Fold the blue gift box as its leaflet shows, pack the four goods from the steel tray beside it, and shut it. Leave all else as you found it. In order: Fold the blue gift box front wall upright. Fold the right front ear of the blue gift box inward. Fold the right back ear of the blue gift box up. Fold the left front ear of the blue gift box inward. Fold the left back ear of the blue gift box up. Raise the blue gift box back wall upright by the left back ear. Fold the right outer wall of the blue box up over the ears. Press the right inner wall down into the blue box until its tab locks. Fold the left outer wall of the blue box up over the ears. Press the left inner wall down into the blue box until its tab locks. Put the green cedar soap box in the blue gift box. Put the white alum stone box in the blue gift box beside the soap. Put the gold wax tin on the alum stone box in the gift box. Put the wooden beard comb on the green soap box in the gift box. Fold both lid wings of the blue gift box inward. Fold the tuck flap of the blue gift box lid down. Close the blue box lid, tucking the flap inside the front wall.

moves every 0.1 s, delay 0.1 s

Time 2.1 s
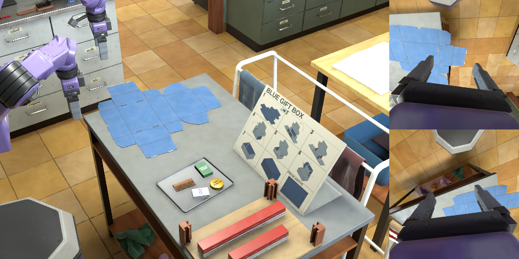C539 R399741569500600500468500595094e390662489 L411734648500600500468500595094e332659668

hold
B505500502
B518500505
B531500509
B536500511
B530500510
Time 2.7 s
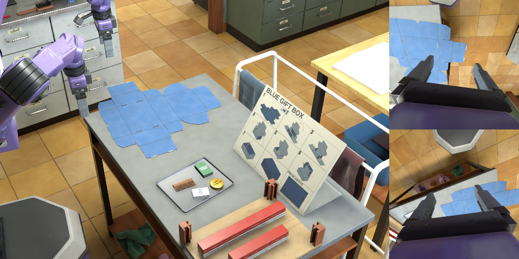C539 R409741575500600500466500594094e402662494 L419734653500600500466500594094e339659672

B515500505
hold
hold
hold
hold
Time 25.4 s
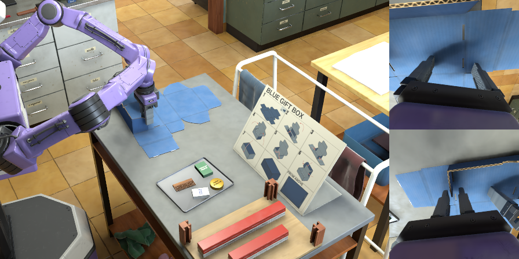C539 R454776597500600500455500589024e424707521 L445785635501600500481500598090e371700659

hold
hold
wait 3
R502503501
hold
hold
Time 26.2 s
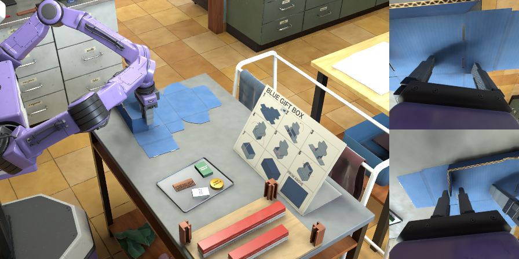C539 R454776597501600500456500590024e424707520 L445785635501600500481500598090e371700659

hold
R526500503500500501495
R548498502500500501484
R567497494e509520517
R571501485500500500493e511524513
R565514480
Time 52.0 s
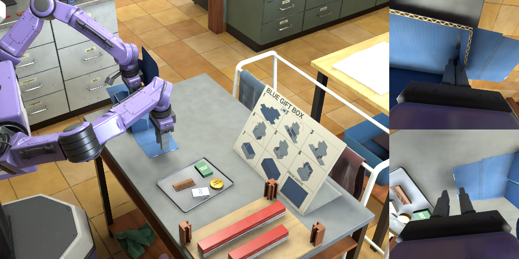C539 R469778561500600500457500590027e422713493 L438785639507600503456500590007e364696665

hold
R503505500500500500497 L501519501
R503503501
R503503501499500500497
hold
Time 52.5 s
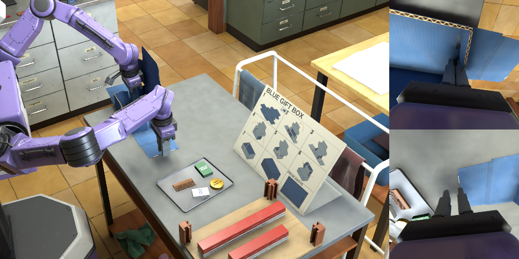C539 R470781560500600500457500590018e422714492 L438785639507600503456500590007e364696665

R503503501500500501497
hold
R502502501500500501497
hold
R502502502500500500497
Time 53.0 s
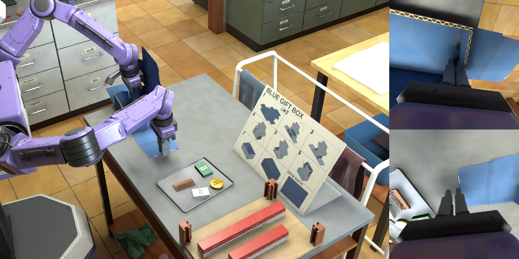C539 R470781560500600500457500590012e422714492 L438785639507600503456500590007e364696665

hold
R503503502500500500497
R503502501
R502505501 L501519501500501501490
R501515503
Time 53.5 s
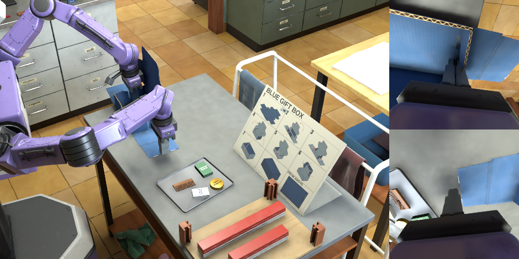C539 R470781560500600500457500590000e422714492 L438785639507600503456500590006e364696665

R500524505
R499523508
R498515509
R499507508
hold
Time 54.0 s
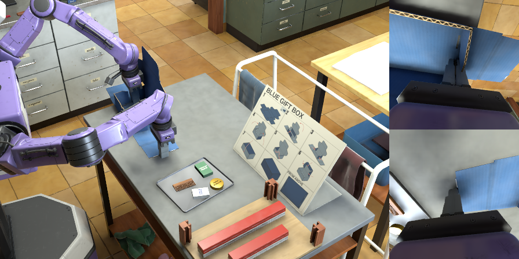C539 R469786561501600500457500590000e423715494 L438785639507600503457500590006e364696665

R500502505503500502500
R501499504506500504500
R500495505512500507500e498511484
R500491505516500509500e497514480
R499488507519500510500
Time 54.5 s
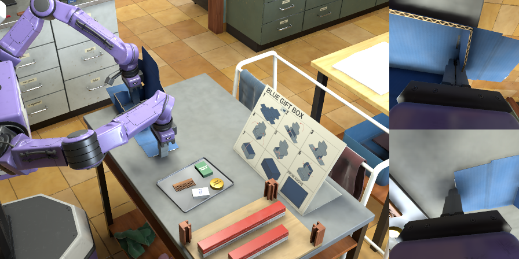C539 R468784562496600509457490590000e423717490 L438785639507600503457500590006e364696665

R499487508520500510500
R498486511522500511500
R497488513523500512514
R495494517524500512500
R493499521525500513521
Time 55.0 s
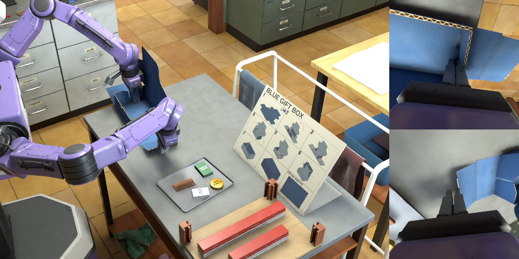C539 R468778563483592536460460583012e421722483 L438785639507600503457500590006e364696665

R492499522525500513500
R495491517525500513518
R495484516524500512500
R493482522524500512520e500517494
R490484528524500512500e501518496
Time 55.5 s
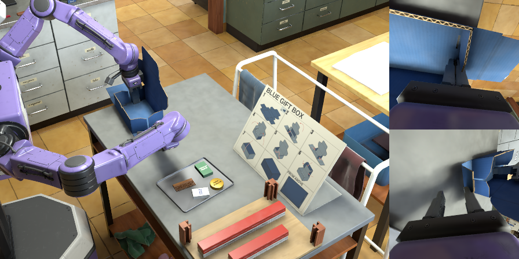C539 R464775571469571563469430564066e421729479 L438785639507600503457500590006e364696665

R487488534523500511503e503519499
R483490541518500509500
R480489548511500506497
R478487552503500502500
R478487551496500499492
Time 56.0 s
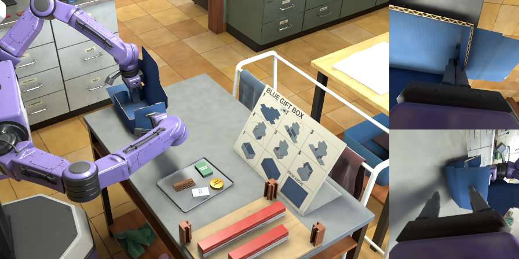C539 R457769586463552577477414547066e423733481 L438785639507600503457500590006e364696665

R482496543489500495500
R487507532483500492495
R493516521479500490500
R497520513477500489494
R499522508476500489500e503475528
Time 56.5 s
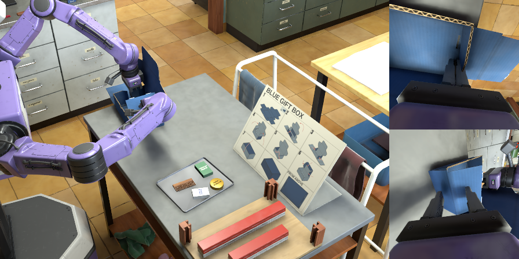C539 R451769598469570565470428563047e426723492 L438785639507600503457500590006e364696665

R501524504476500489494
R502524503475500489500
R503524501475500488496
R503522501475500488500
R503522501475500488500
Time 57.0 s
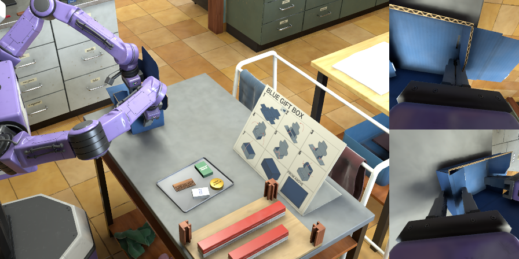C539 R450777599481590539461457581038e426713504 L438785639507600503457500590006e364696665

R504520500475500488500e495479541
R504518500477500489500
R504513500483500492500
R504508500491500496497
R503505500496500498500
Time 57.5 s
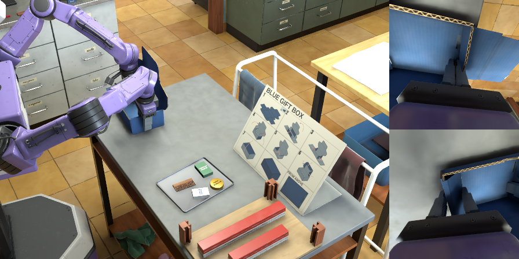C539 R450782599493599514457485589036e424707517 L438785639507600503457500590006e364696665

R503503500
hold
hold
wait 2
R506503502500500496500
R510503503500500491500
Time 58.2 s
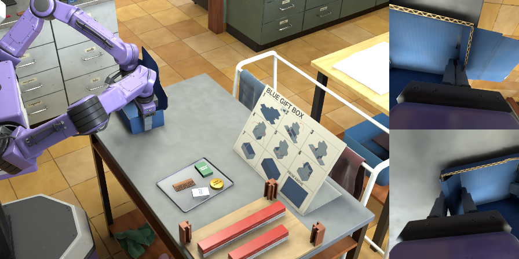C539 R451782599494599513457486589035e424706517 L438785639507600503457500590006e364696665

R513503504500501487500
R515502504500501485497
R514502503501501485500
R513501502501501485497
R511501501502501485500e493489498
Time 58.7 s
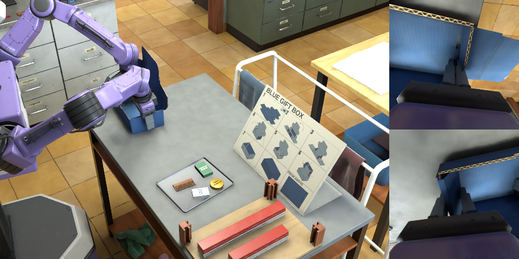C539 R454782600512598513456493590029e421702518 L438785639507600503457500590006e364696665

R511500502502501485496
R511501501503501486500
R512501501503501486490
R513501500504501486490
R513501501504501485500 L501519501500501501500
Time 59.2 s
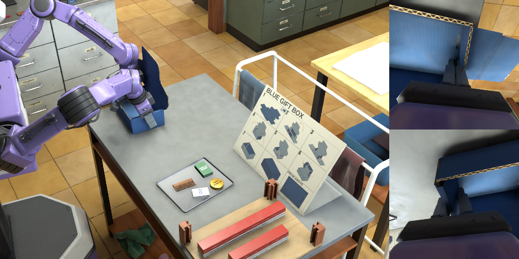C539 R457781600530594517456497590021e418698517 L438785639507600503456500590006e364696665

R513501502504501485500
R513501503505501485490
R513501503505501486491e492490504
R511502505505501487493e493492506
R509502505504501490494
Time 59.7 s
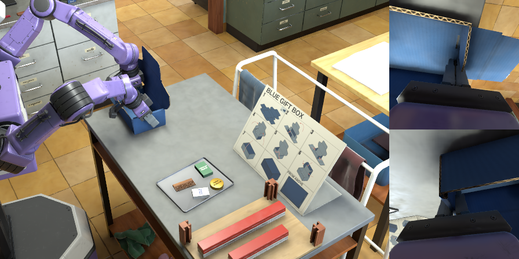C539 R460780600547585523456499590013e415694517 L438785639507600503455501589006e364696665

R508503504503501494494
hold
hold
hold
hold
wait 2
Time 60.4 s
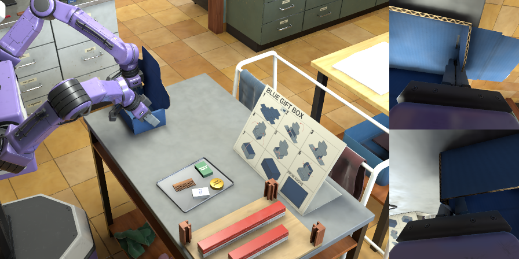C539 R460780600551582526455500589011e414693517 L438785639507600503455501589006e364696665

R507508504501502498505 L502511501500502501505
R507512504 L503504502
R507517503 L503503502
R506521503500502499500
R505525502 L503503501
R505528502
